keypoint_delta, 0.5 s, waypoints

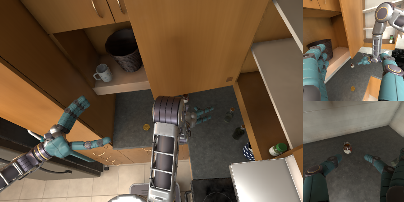R 75 1265 617, 20 56 81, 97 2 -25, 86, tips 0 -59 232, 37 164 207, 0 55 235, -37 164 207. L -410 777 342, 82 7 56, 55 15 -82, 202, tips 0 120 232, 37 -117 234, 0 -117 234, -37 -117 234. Camera 2390, -14 87 48, 99 16 0

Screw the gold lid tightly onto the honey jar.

R519679548436418511452414573t500500500i500500500m500500501r500500500 L501500501500500499501500500
